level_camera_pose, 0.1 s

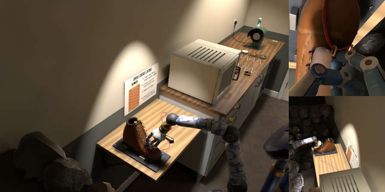R 88 1128 1171, -47 88 4, -61 -30 -73, 14, tips 0 28 102, 6 5 146, -8 4 146. Base. Camera 2038, 3 54 84, 100 -5 0
R522782543453588504439470427014t500500500i500500500m500500500 B500500500

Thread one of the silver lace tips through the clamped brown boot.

R522782543455588514436479426000i490498495m510498495
